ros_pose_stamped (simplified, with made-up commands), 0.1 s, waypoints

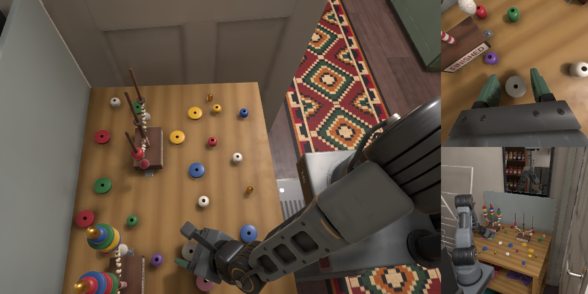R 505 116 40, 64 -30 -71, -42 -91 0, 56. Base. Camera 478 187 716, -9 -43 -90, -99 9 6
pose: {position: {x: 0.5048, y: 0.1163, z: 0.0401}, orientation: {x: 0.901, y: -0.200, z: 0.375, w: 0.082}}
gripper: {position: 0.0558}
base: {forward: 0.0000, left: 0.0000, turn_left: 0.000}

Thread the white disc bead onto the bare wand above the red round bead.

pose: {position: {x: 0.5056, y: 0.1171, z: 0.0237}, orientation: {x: 0.901, y: -0.202, z: 0.374, w: 0.083}}
base: {forward: 0.0002, left: 0.0000, turn_left: 0.001}
